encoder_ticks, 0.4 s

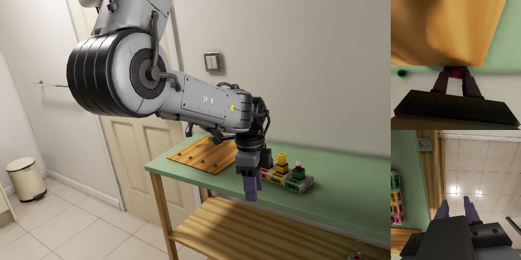R joints -39 18 -18 112 -4 -69 84, 150 -200 122, 0 0 -100, -82 -58 0, 38. L joints 0 31 -33 53 -1 -3 42, 428 401 20, 64 -3 -77, 5 100 0, 33. Torso joints 757. Base. Camera -231 -683 538, 42 83 -36, 86 -50 -14
1599,2249,1842,3317,2001,1264,3002,38,2048,2405,1676,2656,2042,2012,2523,33,757,0,0,2048

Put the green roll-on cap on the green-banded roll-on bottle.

1598,2249,1843,3318,2000,1264,3002,38,2016,2428,1687,2731,2043,1973,2532,0,757,0,0,2048
